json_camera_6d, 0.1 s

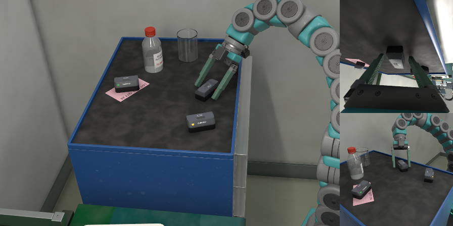R 115 -74 1421, -50 84 22, 58 51 -63, 73. Camera 1686, -7 -79 -61
{"arm": {"position": [0.115, -0.074, 1.421], "rotation": [0.647, 0.185, 0.740, 0.580, 0.511, -0.635], "gripper": 0.073}}

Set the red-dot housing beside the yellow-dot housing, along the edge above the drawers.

{"arm": {"position": [0.116, -0.078, 1.419], "rotation": [0.647, 0.185, 0.740, 0.580, 0.511, -0.635], "gripper": 0.073}}
